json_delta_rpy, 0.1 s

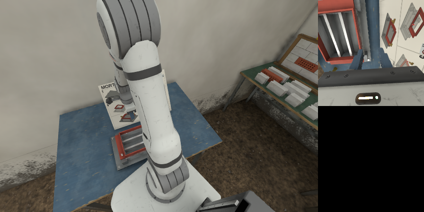R 437 -72 157, 0 0 -100, 96 -29 0, 37. Base. Head -40 50. Camera -17 100 772, 49 -42 -76, -64 -77 0

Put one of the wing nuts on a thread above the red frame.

{"arm": {"position": {"x": 14.3, "y": -10.7, "z": 20.7}, "rotation": {"roll": 0.1, "pitch": -0.1, "yaw": 0.0}, "grip": 0.64}}
